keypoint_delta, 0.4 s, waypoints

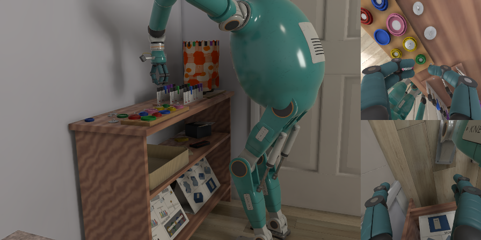R 456 730 1904, 0 100 -1, -58 -1 -82, 126, tips 0 -75 146, 12 74 147, -12 74 147. L -98 157 1519, 0 100 0, -49 0 87, 23, tips 0 22 129, 12 -19 130, -12 -19 130. Base. Camera 995, -1 20 98, 100 3 0

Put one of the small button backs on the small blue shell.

R500500500i500500500m500500500 L494494596490500484510499514t500499501i500499501m500499501 B500500500
